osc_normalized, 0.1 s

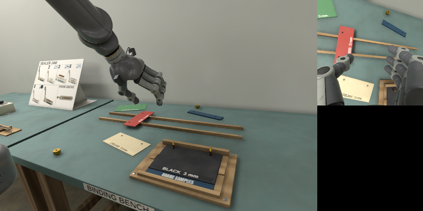R 526 -248 130, 50 -27 -83, -14 -96 22, 84, tips 0 -55 176, 30 53 178, 0 53 178, -30 53 178. Base. Camera -67 -480 302, 90 29 -31, 28 -96 -8

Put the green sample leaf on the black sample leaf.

[0.118, 0.094, -0.004, -0.083, 0.064, 0.210, -0.11, 0.000, 0.000, 0.000, 0.000, 0.000, 0.000, 0.000, 0.000, 0.000, 0.000, 0.000, 0.000, 0.000, 0.000, 0.000]
